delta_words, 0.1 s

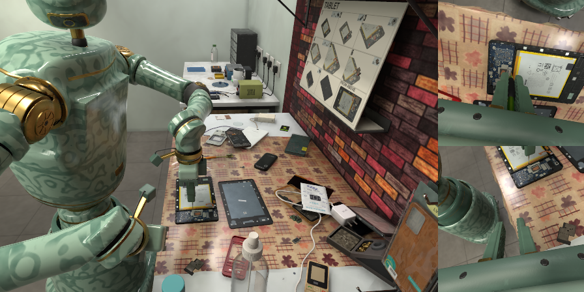R -149 483 444, 6 73 68, 100 0 -9, 20. L -71 491 602, 1 100 0, -4 0 100, 10. Base. Camera 553, 1 48 88, 100 -1 0

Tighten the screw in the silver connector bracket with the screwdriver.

R right 0 L right 1 near 1 ccw 29 close 10 B500500500
